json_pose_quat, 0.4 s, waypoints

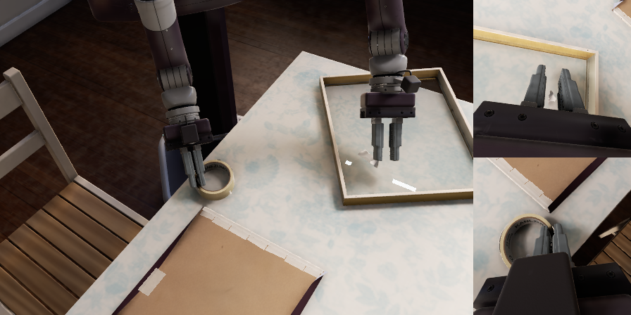R 527 -48 29, 74 1 -67, 10 -99 10, 8. L 583 333 58, 69 -19 -70, -21 -98 6, 22. Camera 1122 -15 755, -66 6 -75, 19 98 -9
{"right": {"position": [0.527, -0.048, 0.029], "rotation": [0.027, 0.912, 0.067, 0.403], "gripper": 0.008}, "left": {"position": [0.583, 0.333, 0.058], "rotation": [0.070, 0.918, -0.085, 0.380], "gripper": 0.022}}

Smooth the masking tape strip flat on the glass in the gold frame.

{"right": {"rotation": [0.026, 0.912, 0.067, 0.404], "gripper": 0.000}, "left": {"position": [0.546, 0.316, 0.066], "rotation": [0.042, 0.918, -0.101, 0.381]}}
